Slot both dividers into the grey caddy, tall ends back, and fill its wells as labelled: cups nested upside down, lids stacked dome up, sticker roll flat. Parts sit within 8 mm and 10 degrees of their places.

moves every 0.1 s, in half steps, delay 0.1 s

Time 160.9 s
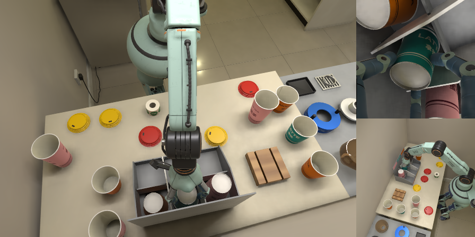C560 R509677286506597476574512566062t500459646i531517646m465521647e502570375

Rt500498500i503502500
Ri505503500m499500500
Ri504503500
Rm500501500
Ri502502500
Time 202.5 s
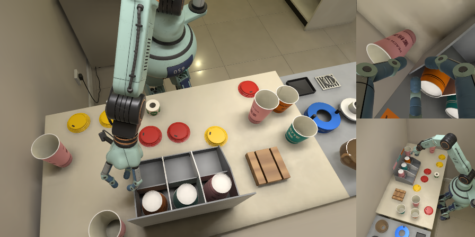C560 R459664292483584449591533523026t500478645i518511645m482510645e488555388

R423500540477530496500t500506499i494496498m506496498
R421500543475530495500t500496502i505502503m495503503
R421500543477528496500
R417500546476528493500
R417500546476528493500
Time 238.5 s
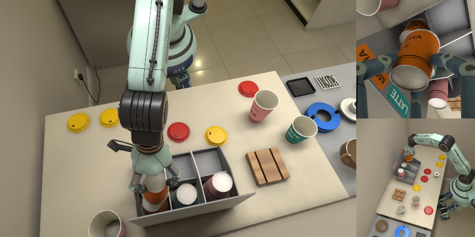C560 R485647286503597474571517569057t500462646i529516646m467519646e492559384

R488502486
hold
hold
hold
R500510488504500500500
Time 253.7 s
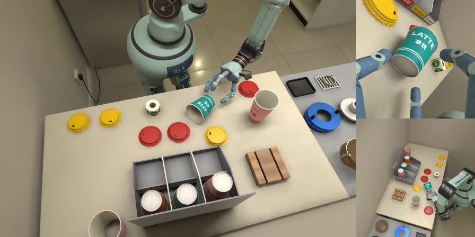C560 R540691389435530430426452548081t500451647i542524647m458524646e574586427

hold
hold
R488518486
R477534472t500505500i496498500m504498500
R471532466
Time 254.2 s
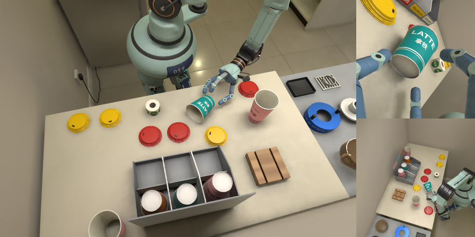C560 R537695386435529430426452548079t500452647i541524647m458524646e574589424

R470520468500502500500t500505500i496497500m504498500
R482508480t500505500i496497500m504498500
Rt500505500i496497500m504498500
R500500500t500505500i495498500m504497500
Rt500499500i495498500m499500500
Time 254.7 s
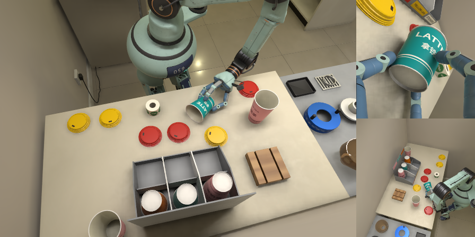C560 R533697382435529430427452549066t500459647i535520647m463522647e574592419

Rt500499500i495497500
Ri495497500
Rt500503499i498498499m502498500
Rt500506499i494496498m507496499
R500496500t500510498i490494496m512493498
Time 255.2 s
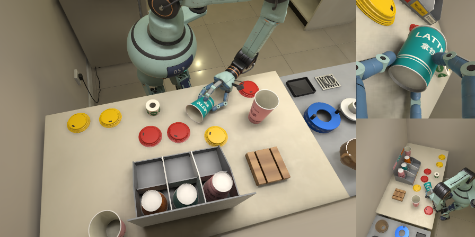C560 R533697382435529430427452549064t500459647i532518647m463522647e574592419

R498474499t500508498m511494498
R500454496499502497500i492496498m509494498
R499452486499510490500t500506499i495498499m507494498
R497460475496518484500i497499500
R495468465493524480500i499499500m505494499
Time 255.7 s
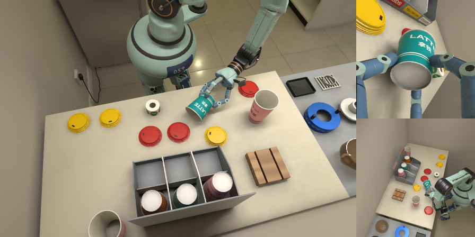C560 R532688379432533434427458554057t500461646i527516645m466521646e567580417

R497470459494528478500
R496470456494528475500
R495470453494526475500m504494499
R494470452494526475500
R492470451494526475500t500504499
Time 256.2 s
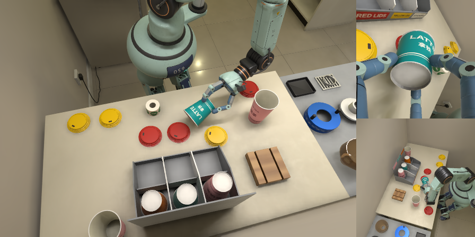C560 R531680367426546451437477574057t500462646i527516645m465520646e553568409

R493470449492526474500
R493470449493526473500
R491470448492526474500
R490470450492526474500
R490472450492526474500
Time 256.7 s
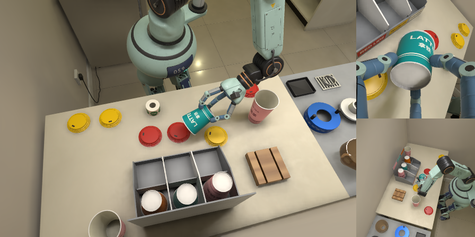C560 R528672354429561465454497589057t500462646i527516645m465520646e539559404

R489472449493526473500t500507499i498498500m506494498
R487470448493526473500
R489470449492524474500
R488472451492524474500
R488470451490526473500
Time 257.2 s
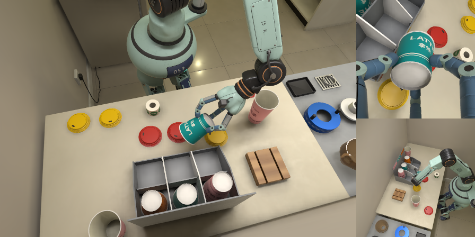C560 R525665340439576477478512597056t500463646i527516646m466519646e527553402

R486470450490526473500
R486472450490524473500
R486472450490524473500
R486472450490524473500
R486474450490524473500
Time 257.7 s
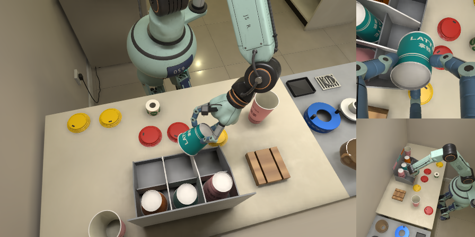C560 R522657326455588482506523597055t500463646i527516646m466519646e519551401

R483474450490524473500
R483474450490524473500
R483476450490526473500
R483480450490526473500
R483482450490524473500
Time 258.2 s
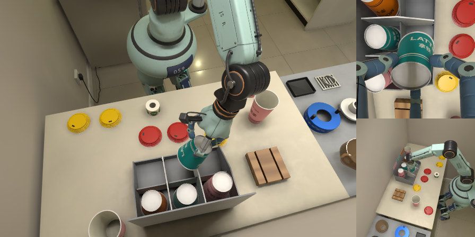C560 R517650311476595482537526589055t500463646i527516646m466519646e512550398

R483482450490524473500
R481486449489524472500
R480492448489524472500
R480496448490524473500
R480500448492524474500
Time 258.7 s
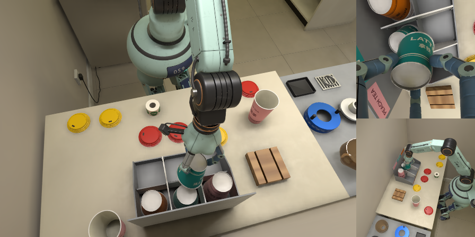C560 R513647299494597477560522577055t500463646i527516646m466519646e506553393

R480504451492524474500
R484506460492520479500
R489506472495514485500
R495504485
R499500495498502496500
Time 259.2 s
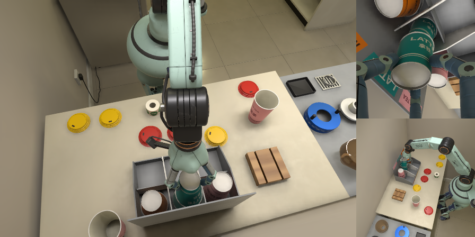C560 R509649289506596472574514565054t500463646i527516646m467519646e502556388

R500500500
hold
R500500500502500501500
R500500496506500501500
R500502493511500504500
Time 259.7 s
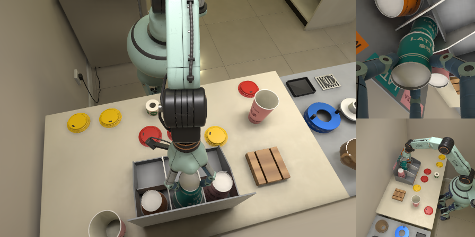C560 R509648289506596473574514565054t500463646i527516646m467519646e502557387

R500504488518500506500
R499502486520500505500
R499504486520500505500
R497506489517500503500
R499522495511500502500
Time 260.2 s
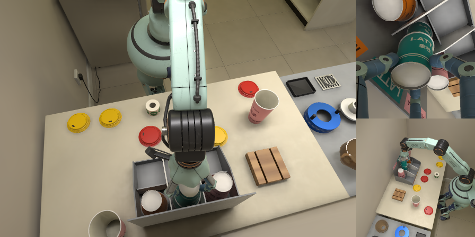C560 R509650286502599490574505567054t500463646i527516646m467519646e502567377

R501540498
R500556500
R500566500
R500564500
R502560501
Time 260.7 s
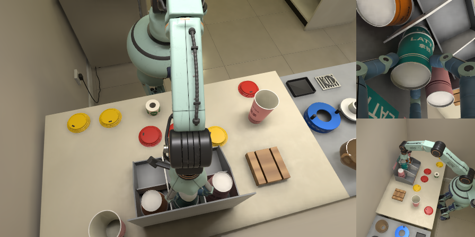C560 R509664286502600492574504567054t500463646i527516646m467519646e503573373

R502550501
R500538500t500504499i499498500m504496500
R500522500t500502500i499499500m502498500
Rt500500499i500501500m500499500
Rt500498500i502502500m499500500
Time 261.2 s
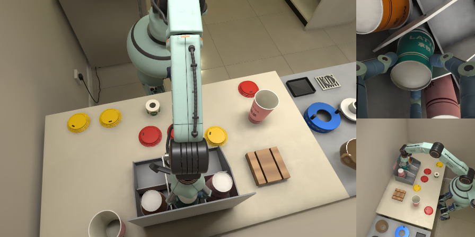C560 R509673286502600491574504567059t500460646i528516646m464521646e503576371

Rt500497500i504503500m497501500
R500500500t500495500i509505500m496502500
Rm495502500
Rt500498500i506503500m499501500
Rm502499500
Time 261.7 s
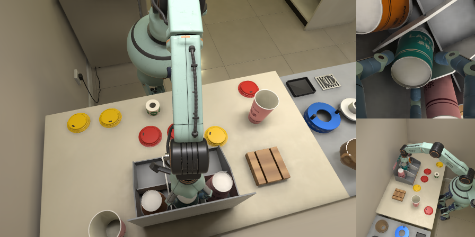C560 R509673286502600491574505567072t500456646i536521646m460523646e503576371

Rt500501500
hold
hold
R500474500
R501450503498502499500t500506500i495497500m505497500
R510448511493506491500t500512500i490494500m510494500
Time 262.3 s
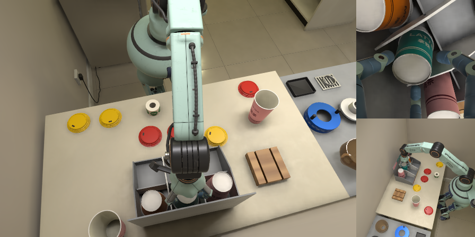C560 R509667286502600491574505567068t500458647i536521646m463521646e503573373

R520460521487508483500t500512500i490494500m510494500
R530470532481512477500t500512500i490494500m510494500
R541478541478514475500t500510500i490495500m510494500
R552484550477516477500t500505498i493497498m506497498
R560490555477520477500t500504500i497498500m503499500
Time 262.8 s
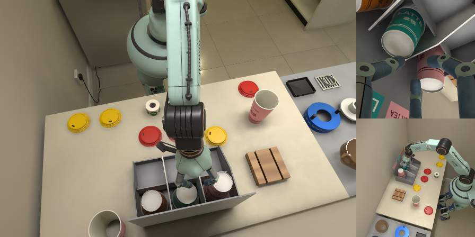C560 R519659295519594472582501557034t500475646i522513646m478513646e503557388

R571496561475522480500t500505499i494496498m506497498
R579500566476524486500t500513496i486491494m515491494
R583500571477524491500t500502500i498499500m502499500
R587500573476524493500t500506498i492496497m507496497
R583502568478522494500t500493503i508505504m493504504
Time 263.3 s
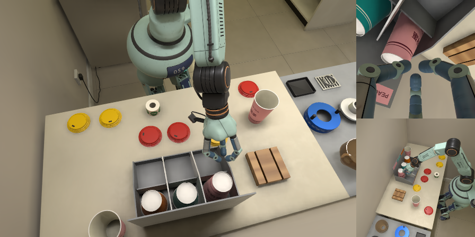C560 R541659312521582447593501537016t500483644i513508644m486508643e511546405

R573504565480520495500m494503503
R573506565480522495500
R580506573478524494500
R584502578479526497500
R584498578480528498500
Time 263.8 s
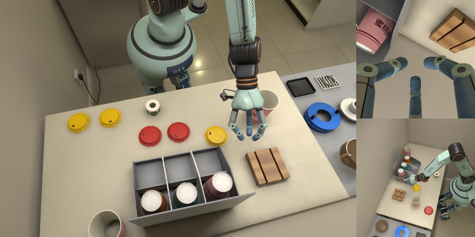C560 R562659331510569428599502516029t500477647i520512647m481511646e522545413

R580498576486532501500
R582496577487534502500
R580498580490534506500
R579500582491536507500
R575506582494536506500
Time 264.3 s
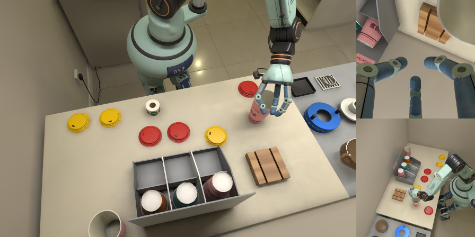C560 R583658352484560421599505484030t500477647i520512647m480511646e543553421

R570514582496536507500
R559520573496532507500
R542522555497524505500
R523516532498514503500
R510506511499506502500
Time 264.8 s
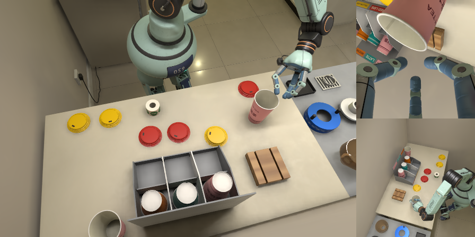C560 R596663369462556426591509460030t500477647i520512647m480511646e560566427

hold
hold
R499506497
R494526490
R490546482500498500500t500505500i496497500m504498500
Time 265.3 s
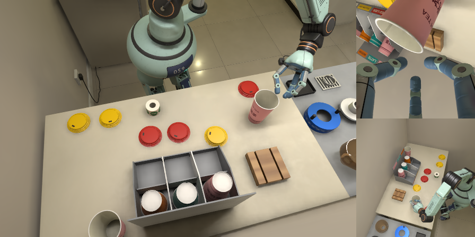C560 R596665369461556427591509459030t500477647i520512647m480511646e561567426

R490552478
R491546480t500505500i496497500m504498500
R494526487t500505500i495498500m504498500
Rt500505500i495498500m504498500
R500500500t500505500i495498500m504498500
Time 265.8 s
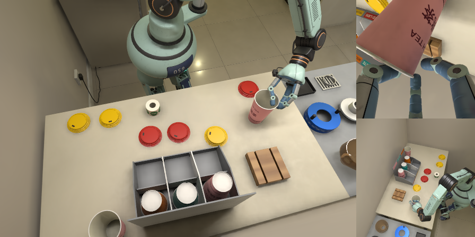C560 R594674365462556426591509460015t500485647i514508647m486508647e564572423

Rt500505500i495497500m504497500
Rt500505500i495497500m504497500
Rt500505500i495497500m504497500
Rt500506500i495497500m505497500
Rt500500499i495497499m505497499
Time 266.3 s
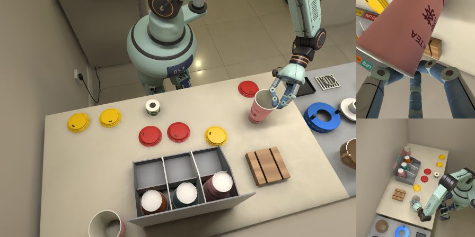C560 R594674365462556426591509460003t500491648i508505648m491506647e564572423

Ri499499499m506496499
Rt500507497i494496496m505496497
Rt500511495i490494493m509495493
Rt500513494i486492491m512493491
R498496499
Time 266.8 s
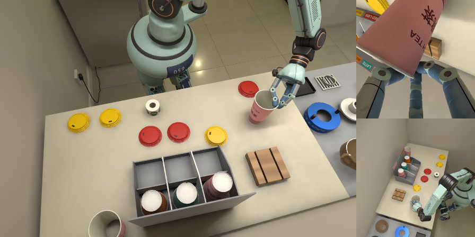C560 R594674365462556426591509460000t500493647i506504646m494505646e564572423

R494478499499500497500
R488460497502500492500i488491492
R471460494506500482500
R456474492506500474500
R443482489510500468500
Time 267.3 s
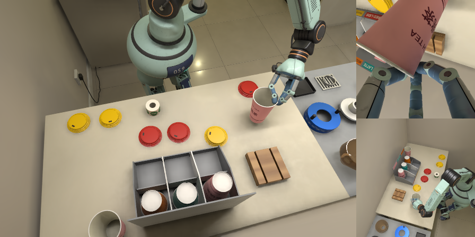C560 R589667364470562428592499460000t500493647i506504646m494504646e554561423

R434488489512500465500
R430492488513500463500
R427494489514500464500
R426498491516502465500
R426502491518504466500
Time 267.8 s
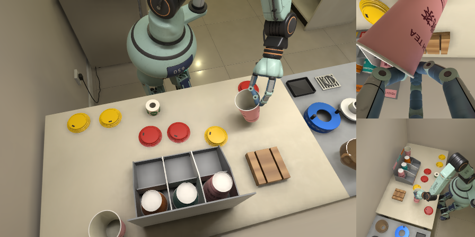C560 R571665361493576436587473459000t500493647i506504646m494504646e531545422

R427506494519506467500
R429508495520508470500
R431512498524510472500
R434514500527512474500
R438516503528514477500
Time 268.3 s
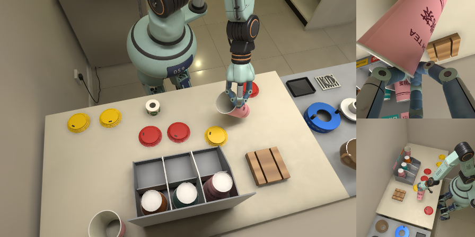C560 R551669360513588454572460443000t500493647i506504646m494504646e514539423

R441518502527516481500
R451520504523514486500
R466516503517510487500
R470514503516508489500
R466516503515508490500
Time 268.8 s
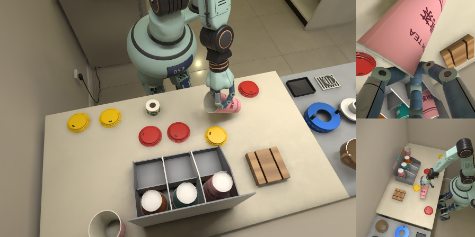C560 R539673362522593469560462429000t500493647i506504646m494504646e509539420

R454522507522512487500
R442528512526514483500
R433532514529516482500
R432532516531514483500
R432530516533514485500
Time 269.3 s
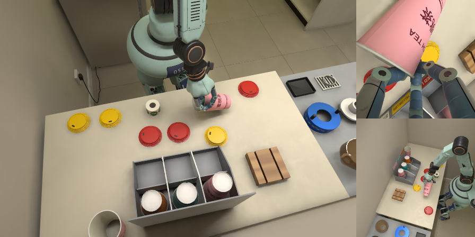C560 R525680365533594487546472416000t500493647i506504646m494504646e503542410

R431530515533512487500
R433530514534510490500
R439530512534508490500
R449532511530508492500
R463536508524506495500
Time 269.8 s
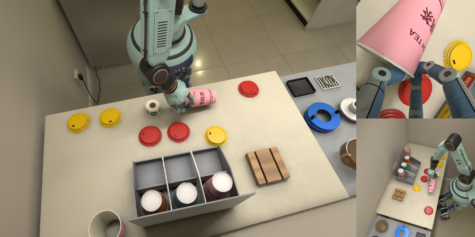C560 R507689370544589513535497406000t500493647i506504646m494504646e492551393

R479540504513502498500
R493538500t500507497i491494494m508495495
R498522499500500500500t500502499i497498499m502498499
Rt500499500i501501500m499501500
Rt500497500i503502500m497502500
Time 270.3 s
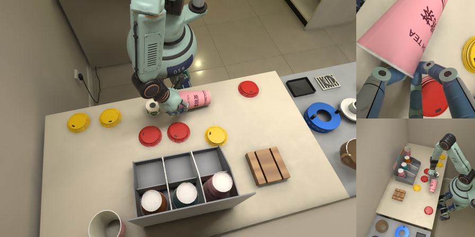C560 R505695370545588517534500406001t500491647i506505647m493505647e489557386

Rt500495499i505502499m496502499
Rt500487499i511505500m490505500
Rt500489499
Rt500494500
hold
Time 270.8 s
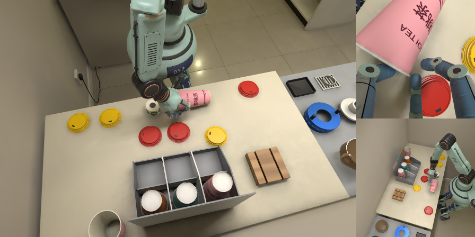C560 R505695371544588516534500406024t500479646i517510647m484510646e489557386

Rm498500500
Rm499500500
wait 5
R480490495
R462482489502498501500t500494500i505503500m495503500
R466478487503492507500t500482500i516509500m484509500
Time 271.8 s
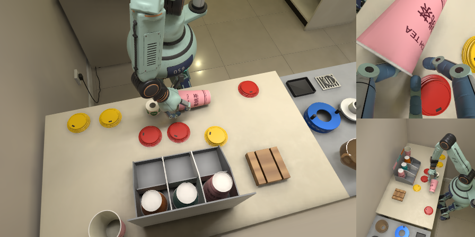C560 R502694370544588517535500406026t500479646i518511647m482511647e487556387

R482476487503482514500t500473500i524514500m476513500
R496472488504476516500i519511500m481511500
R503468490505472519500
R509470493506470522500
R514472497507470523500
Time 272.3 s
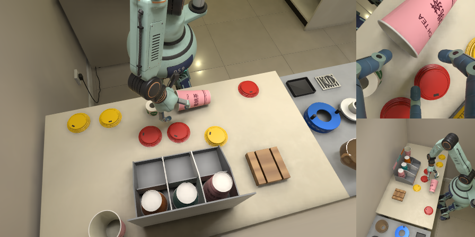C560 R499686367528592527551510415079t500451647i541524647m459524647e494552392

R519476500507470523500
R525480505506472525500
R530482509506472525500
R535486512507472523500
R538490514506470522500
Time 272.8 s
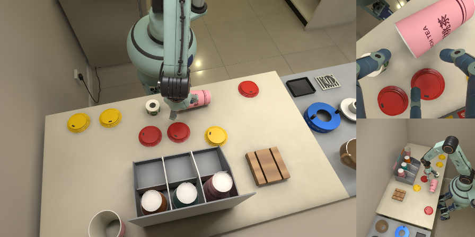C560 R504680369498593536568528432081t500451646i542524647m458524647e505551396

R541494517505472524500
R542494520506472525500
R543496521506472525500
R543498521505472524500
R542500523505472524500
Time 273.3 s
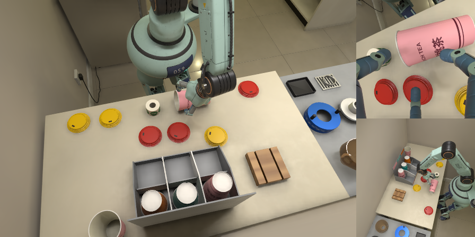C560 R515678374467587536575548454081t500451646i542524647m458524647e519553398

R542502523505472524500
R544502524505472524500
R541504525502474524500
R541506525502474524500
R539508524502472524500
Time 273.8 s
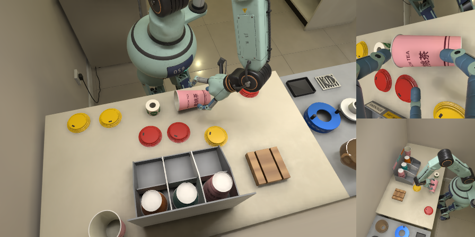C560 R526679380440575527571566475081t500451646i542524647m458524647e535559400

R537510524502472524500
R535514523502474524500
R533518522501474526500
R530522520501472526500
R526524518499472525500
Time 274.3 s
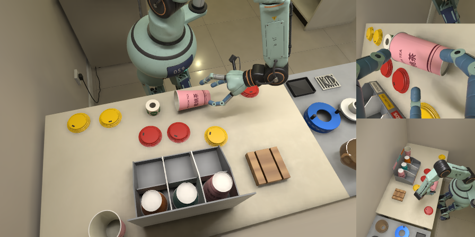C560 R535682385419558509558581493081t500451646i542524647m458524647e552571404

R522526518499472525500
R520530517499474525500
R516530516500474523500
R511530513498474522500
R506524510499480518500
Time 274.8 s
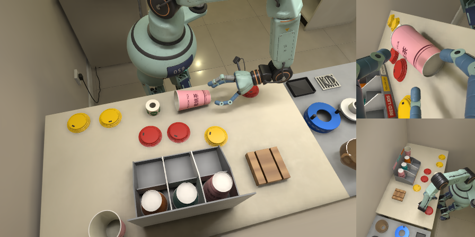C560 R540689389408537487537593505081t500451646i542524647m458524647e567587410

R505518508499486513500
R502510504
R499504502499498502500
hold
R500500500
